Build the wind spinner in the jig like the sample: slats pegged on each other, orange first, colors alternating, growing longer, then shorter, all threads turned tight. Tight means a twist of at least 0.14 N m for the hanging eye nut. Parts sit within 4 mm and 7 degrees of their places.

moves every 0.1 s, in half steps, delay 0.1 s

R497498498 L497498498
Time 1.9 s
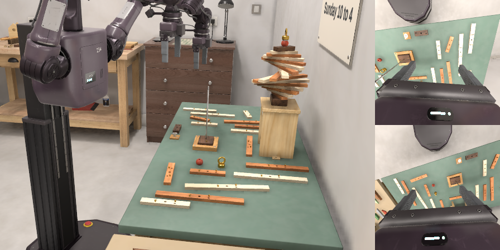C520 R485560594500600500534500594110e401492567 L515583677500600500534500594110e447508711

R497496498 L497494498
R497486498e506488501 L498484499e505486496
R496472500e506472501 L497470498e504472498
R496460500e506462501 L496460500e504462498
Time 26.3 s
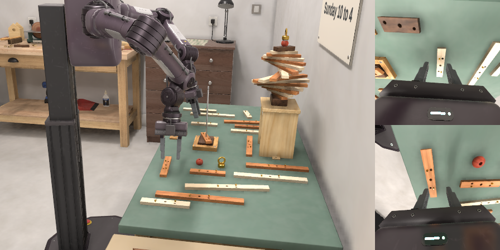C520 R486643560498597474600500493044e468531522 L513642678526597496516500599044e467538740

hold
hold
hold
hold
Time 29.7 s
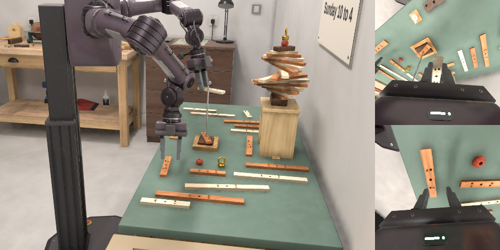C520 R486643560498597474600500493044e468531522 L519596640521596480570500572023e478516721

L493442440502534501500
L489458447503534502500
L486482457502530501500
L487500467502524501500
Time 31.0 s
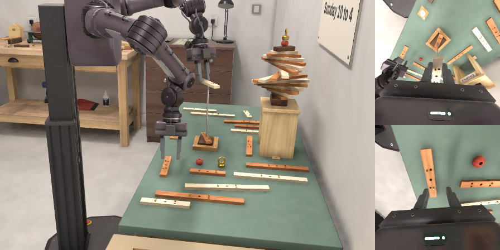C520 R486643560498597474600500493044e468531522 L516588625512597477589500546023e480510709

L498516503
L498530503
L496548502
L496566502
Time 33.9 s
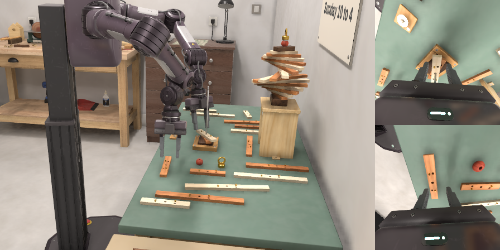C520 R484643565498597474600500493044e472532526 L516637630513597478586500551044e482536708

R487498546 L493492595500478500500e482492575
R489500535 L494502605500476500500e475492578
R493502519 L493504607500474500500e469492581
R497500505 L493502604500472500500e463496580
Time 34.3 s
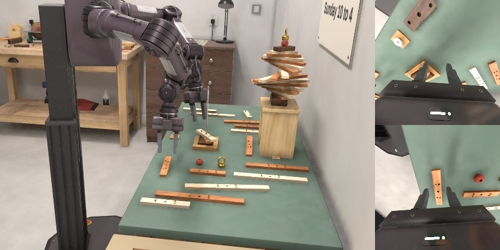C520 R482643573498597474600500492044e477534530 L515637649516597480577500564044e478534721

L494502605500472500500e460494574
L493504607500474500500
L493504607500474500500
L493506607500474500500
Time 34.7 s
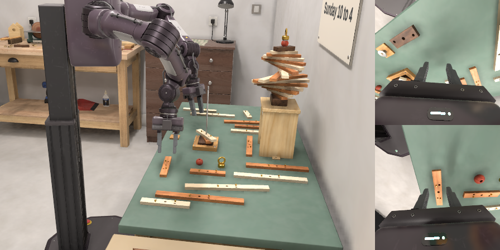C520 R482643573498597474600500492044e477534531 L513638675521597484560500580044e466533742

L493508607500474500500e448498553
L494506605500474500500e451494545
L494504605500474500500e451492541
L492506606500474500500
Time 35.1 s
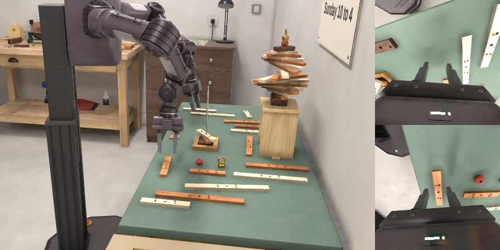C520 R482643573498597474600500492044e477534531 L512639699523597489543500590044e453531754

L494504605500472500500
L493506604500472500500
L493506595500476500500
L496506583503482499500e470498515
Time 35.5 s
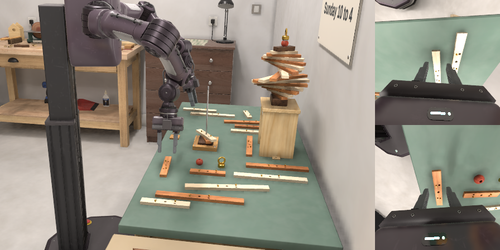C520 R482643573498597474600500492044e477534531 L511641722525597493524501597044e441532761

L496508562503488499500e483494509
L497508545500492500500
L499506522
hold
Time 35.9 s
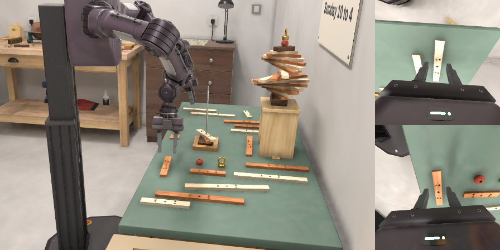C520 R482643573498597474600500492044e477534531 L510643732525597495517500598044e438531762

L497498498
hold
hold
hold
L499498497
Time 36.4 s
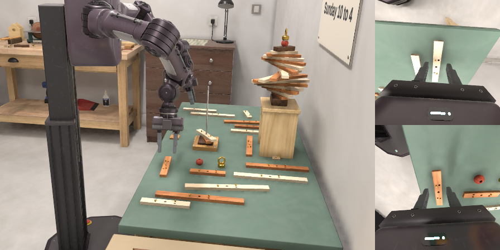C520 R482643573498597474600500492044e477534531 L510643733525597495517500598044e437531763

L500498496
hold
hold
hold
R499514497
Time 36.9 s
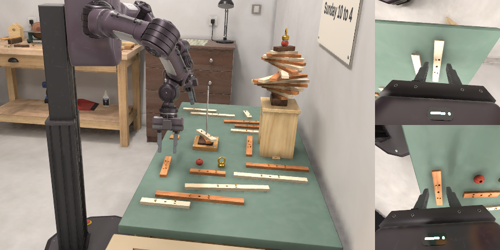C520 R482643573498597474600500492044e477534531 L510643732525597495517500598044e438531762

R499530497
R499538497
R499536497
R497526498
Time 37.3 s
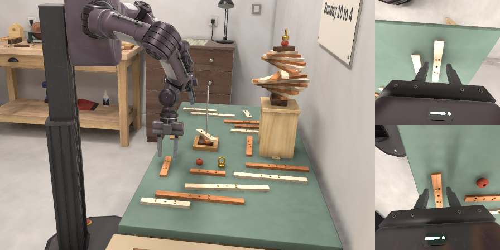C520 R482649573498597474600500492044e478538533 L510643732525597495517500598044e438531762

R498514499
R498506499
hold
hold
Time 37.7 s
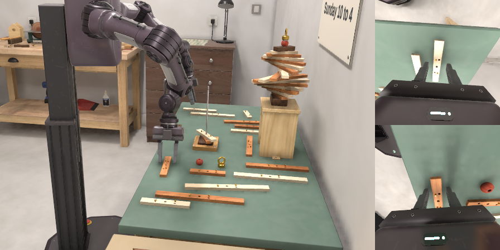C520 R482652573498597474600500492044e479539533 L510643732525597495517500598044e438531762

R498500499500500500460
R498500499500500500460
R498498499500500500460
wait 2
R498500499500500500472
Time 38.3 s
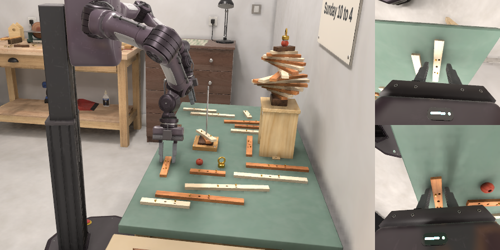C520 R482652573498597474600500492024e479539533 L510643732525597495517500598044e438531762

hold
hold
R498496499
R499478502
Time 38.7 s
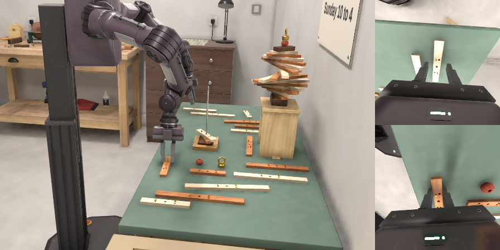C520 R482652573497596474600500492023e479539533 L510643732525597495517500598044e438531762

R503458506500498500500
R512438519500490500500
R521424535500482500500e520464521
R530418552498474499500e540446542
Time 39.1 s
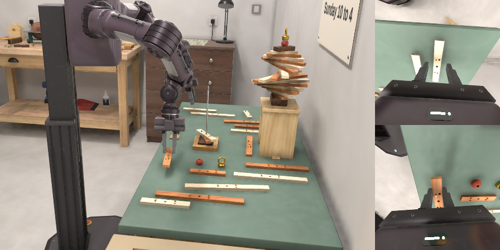C520 R485639577500597474600500499023e480532534 L510643732525597495517500598044e438531762

R537418560498470499500e548428565
R537416560497470501500e542414568
R536416558497472501500e528414567
R535416559500470500500e515412566
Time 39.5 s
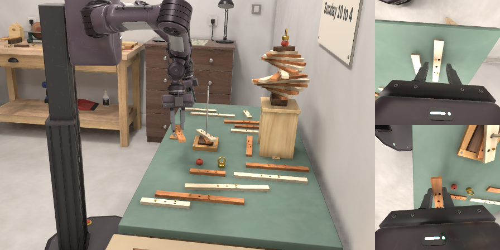C520 R494621591506596473598500522023e488515548 L510643732525597495517500598044e438531762

R535418559500470500500e504406569 L497496498
R537418560498470499500e497412565
R538418561498470499500e488422560
R538420561500470500500e481428553
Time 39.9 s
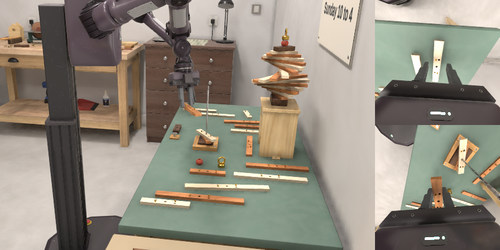C520 R502603605512596474590500544023e487495562 L510643732525597495517500598044e437531762

R538422561500468500500e480442546
R539434560502466501500
R540450555503466502500
R533474547503472502500
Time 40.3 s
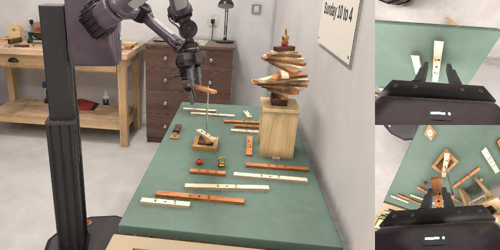C520 R511588619517596479576501565023e483485570 L510643732525597495517500598044e437531762

R523496532502480501500
R512504516
hold
hold
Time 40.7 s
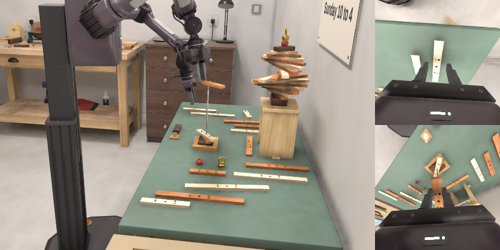C520 R514588624518596481570501572023e484486573 L510643732525597495517500598044e438531762

hold
hold
hold
R498500496
hold
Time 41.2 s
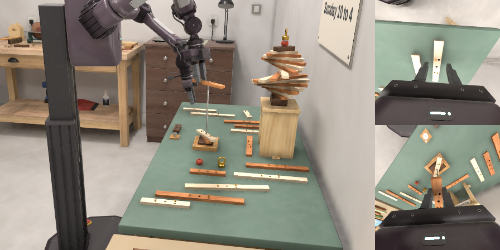C520 R514588624518596481570500571023e484486573 L510643732525597495517500598044e437531762

hold
R498498496
hold
R498500496 L498500499
R499502497 L498514496
R499506497 L498528496
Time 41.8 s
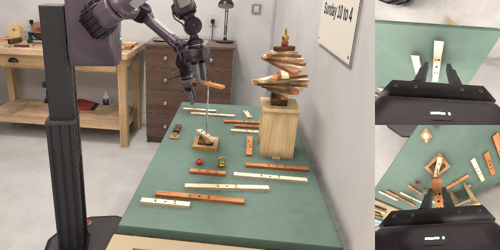C520 R514588623518596481570500571023e484486573 L510644732525597495517500598044e438532762

R499510497 L497534498
R499516497 L497532498
R498534496 L497524498
R498556496 L499514497500500500460
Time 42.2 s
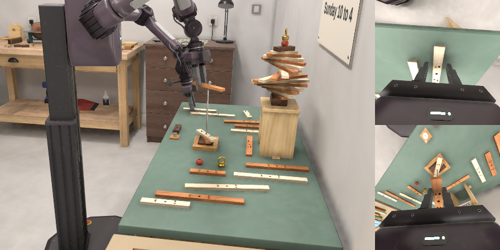C520 R514593623518597481570501571023e486488574 L510651732525597495517500598044e440535761

R497580498 L499504497500500500460
R498596499 L498500499501500498460
R498604499 L498498499501500498461
R497604498
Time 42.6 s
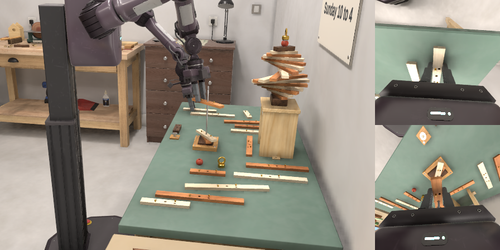C520 R514614623518596481570501571023e492500579 L510652732526597495518500598024e441536761

R497598498e526584511
R498588496503498499500e523598492
R499570495e514584487
R498550496e507564495
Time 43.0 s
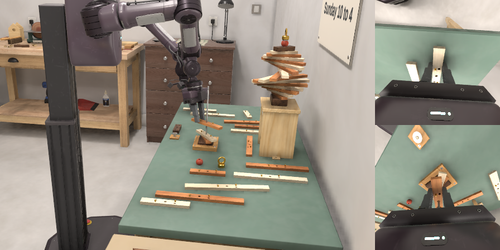C520 R514633623518597482569501572023e497519579 L510652732526597495517500598024e441536761

R497530498e504542498
R498516499 L497496501
R498512499 L497488498
R498510499500500500521 L497478498
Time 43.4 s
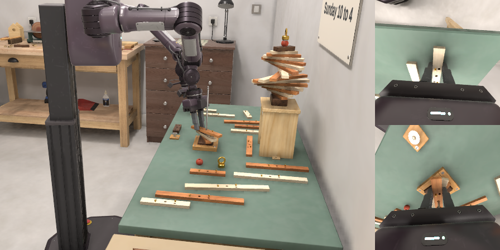C520 R514639623518597482569500572023e497524578 L510651732526597495517500598024e440535761

R498506499 L499466497
R498504496 L499460497
R498502496 L498472499
hold
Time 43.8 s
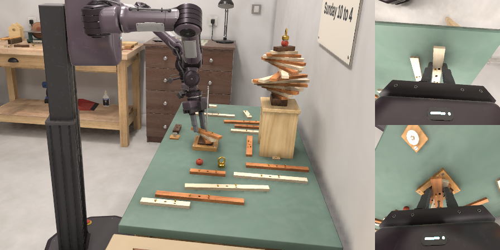C520 R514640623518597482569500572044e497525579 L510645732526596495517500598024e438533762

hold
hold
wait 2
R493480496498502499500 L498486480
R484462491498504499500 L498474460500502500500
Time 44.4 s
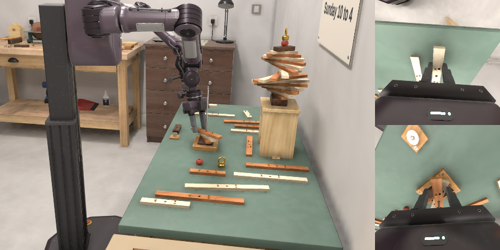C520 R514640623518597482570501572044e497524579 L510645732526597496517500598024e438532762

R466456475501510498500 L499462437500504500500e525488489
R446458457502516501500 L499454421500506500500e530484488
R447468439509524508500 L499448409500506500500e537488480
R463478428520530514500 L500446405500506500500e542486480
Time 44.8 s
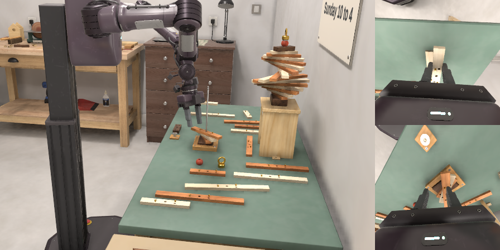C520 R506630617516597481576500565044e495519567 L510636717526597494521500598024e443530760

R497482425532534521500 L500446405500506500500e546486473
R529482429543536525500 L500446408500506500500e549484471
R557486441549540524500 L500446408500506500500e552480463
R577494455549542519500 L501446406500506500500
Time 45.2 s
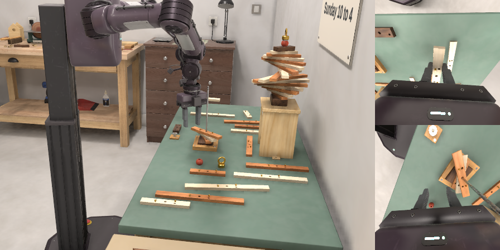C520 R508627601498600506591500542044e482519536 L511624697526596493525500597024e453525754

R588504468549542515500 L499448407500506500500
R595512479547540511500 L500446408498506499500
R598520487543536506500 L499446407498508499500
R597528492543532502500 L499446407500508500500e553470432
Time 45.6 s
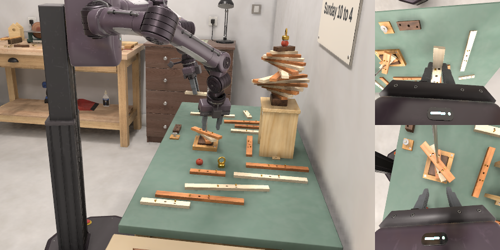C520 R528628595494590543599501512044e477528530 L512613676526596492530500596024e465522743

R596532498542528499500 L499444407500506500500
R593534499543526497500 L500444405498506499500
R585532501540522495500 L499446407498506499500
R572532503533518496500 L498446408501506498500
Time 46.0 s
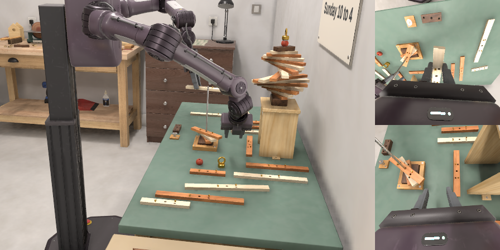C520 R550636593505572569600501491044e480543536 L512601655525596490534500594024e475515727

R556526507524514495500 L498448408500506500500e529472418
R537522508516508496500 L498450408500508500500e520458414
R518512506508504498500 L496456412500510500500e511452414
R503504506 L495466421500510500500e506468425
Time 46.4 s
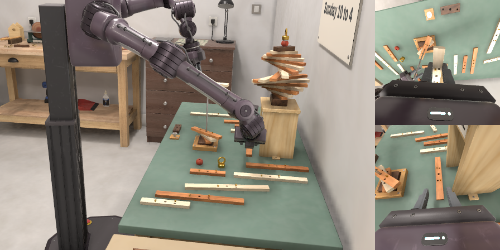C520 R562641593513559580599500484044e483554545 L513590634525596490540500592024e479506709

R497498505 L495484437499508502500e506490441
L496500456499506502500
L498506480
L498502496
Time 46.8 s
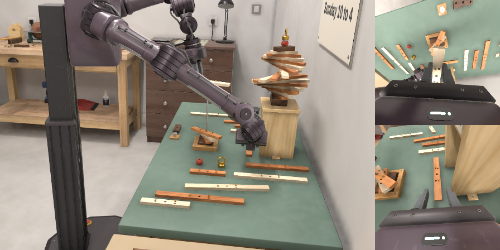C520 R562642593514559580599500483044e483554546 L512587620523597489545500590024e481505699

hold
hold
hold
hold
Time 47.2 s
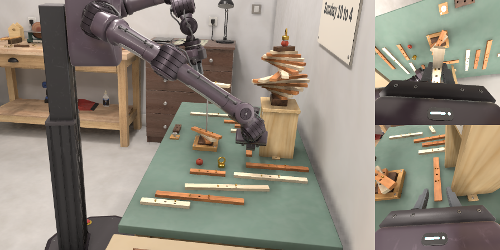C520 R562642594513559580599500483044e483554546 L512588621523597488545500590024e481505699

R496496502 L498498503
R494496506 L497498505
hold
hold
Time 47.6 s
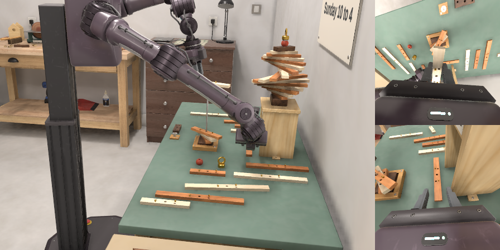C520 R562642594513559580599500483044e482554545 L512588621523597488545500590024e481505699

hold
R497496501 L498504503
L498508503
L498512503
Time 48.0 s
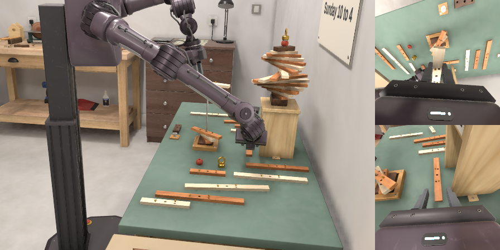C520 R562641594514559580599500483044e483554545 L512589621523597488545500590024e481506699

L498516503
L496532502
L496554502
L496576502
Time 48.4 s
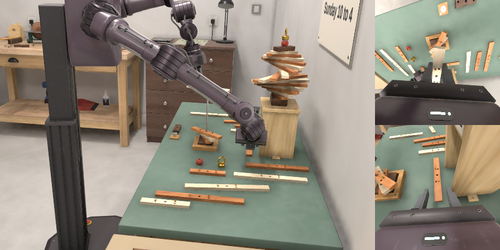C520 R562641594514559580599500483044e483554545 L512596621523597489545500590024e482510699

L497590501e510548483
L499598502e508550482
L498598503e507556483
L496592502e505552484
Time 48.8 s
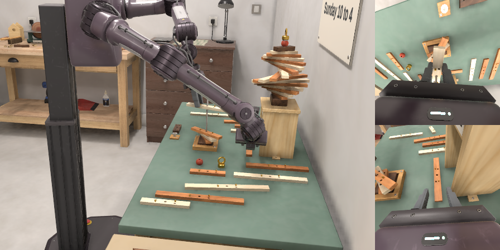C520 R562641594514559580599500483044e482553545 L512618621523597489545500590024e484521696

L496582502
L496564502
L496546502
L496528502
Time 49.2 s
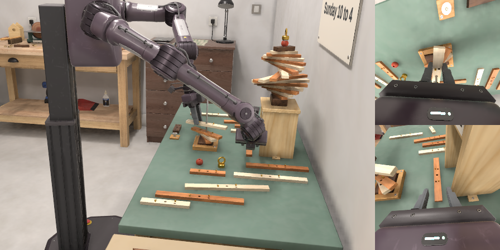C520 R562641594514559580599500483044e482554545 L512633621523597488545500590024e484530694

L499516502
L499510502
L496508502500500500521
L496506502
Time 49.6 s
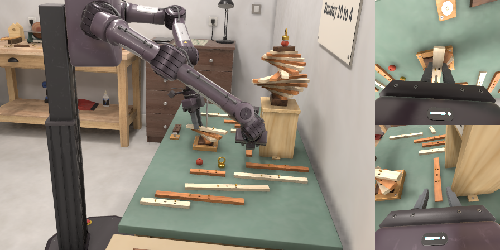C520 R562641594514559580599500483044e482554545 L512636621523597488544500590024e484532693

L497504501
L497502501
hold
hold
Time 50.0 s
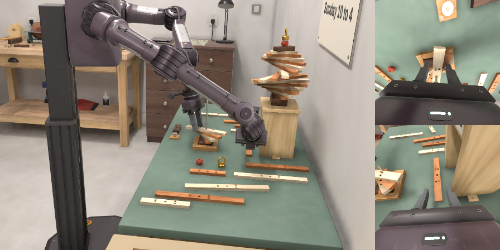C520 R562641594513559580599500483044e482554545 L512637621523597488545500590045e484533693

hold
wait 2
R496512502 L497480510500504500500
R495526504 L492464521500508500500
R494532506 L485466549500520500500e500462551
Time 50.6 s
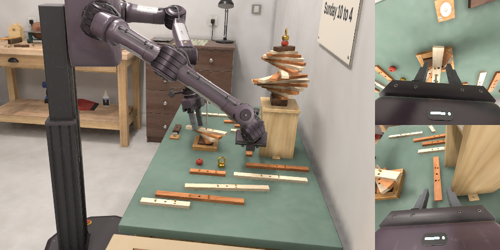C520 R562645594513559580599500483044e483556548 L512634623523597488547500588045e484530696

R495532504 L479478576500534500500e493462579
R496522502 L475492594500542500500e485468593
R495512504500500500460 L471504601500546500500e478474594
R495504501500500500460 L470506603500548500500
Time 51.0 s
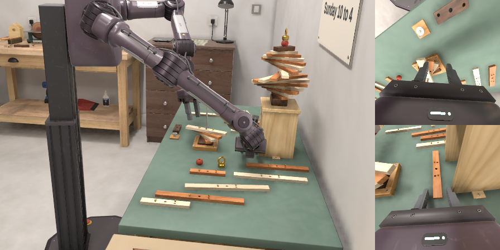C520 R562650595513559580599501483044e483561554 L507632642518597482571500570045e480522716

R496498500501500498460 L471506601500548500500e459496603
R496496500 L470504603500548500500e449512604
L470504603500548500500e438522603
R495496501498500499466 L471506606500548500500e432524593
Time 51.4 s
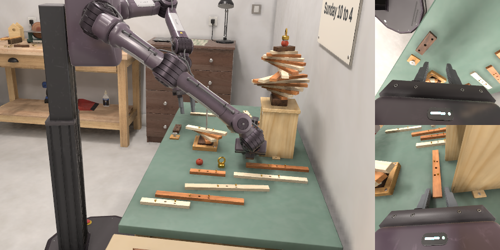C520 R562651595513558580599500483024e483562555 L500633664511597476592500540045e469523739

L471508606500548500500e432520578
L471508606500548500500e436508562
L472510604502548501500e442508552
L472510604502548501500e445510542
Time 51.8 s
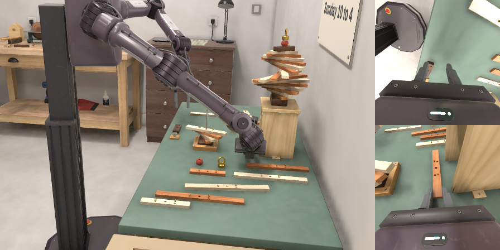C520 R562651595514559580599500483023e483562555 L495634685502596474600500509045e456526751

R495494501 L472512604500548500500e447512536
R495476501499502502500 L471512606500548500500e453506529
R492458502500504500500 L470512603501548498500e459506523
R479450509500508500500 L474510593501544498500e468506516
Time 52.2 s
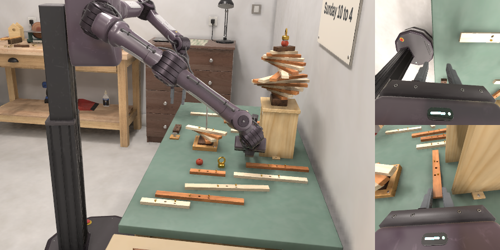C520 R561646595515559579598500482023e482557548 L488638711492596475595500469045e440528761

R468446516502512501500e461472424 L477508584500538500500e478508510
R457444522502516501500e445484424 L478508582502538501500e484508507
R446444529500522500500 L475512587503540499500e487508506
R438444536501526498500 L477512588501540498500e490508506
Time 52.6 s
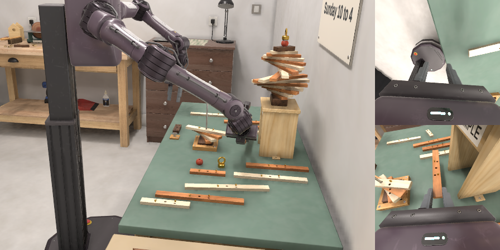C520 R553635599525560576595500469023e470551529 L482640730485597479582500442045e435529764

R434448538503526499500 L475512587500540500500e496504502
R437460537503526499500 L479510580500536500500e502504501
R448478530501522498500 L485508565500528500500e500510500
R462488522500516500500 L487506546502520501500e503510499
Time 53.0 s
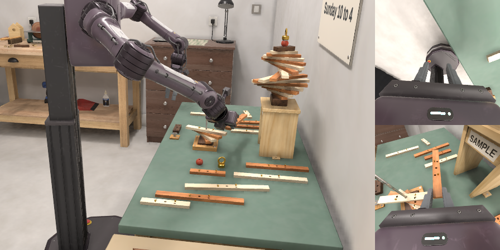C520 R540627607540559570587499451023e458548519 L478642747480596483564500423045e432531764

R480496511502508501500 L494504522503512499500
R492498502 L498500503
hold
L499496497500500500500
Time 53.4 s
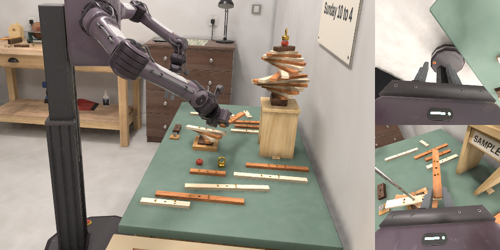C520 R537626608542559569585500448023e456548518 L477643750479597485560500420045e432531765

hold
L498498499
hold
hold
R501502498
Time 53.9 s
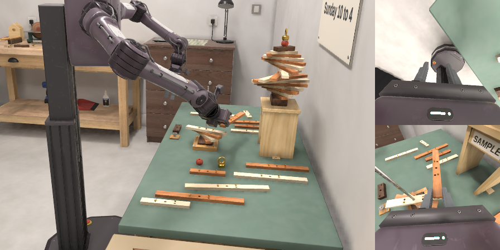C520 R537626608542559569585500448023e456548518 L477643750479597485559500420045e432531764

L498498496
hold
hold
L498500499
B500501497
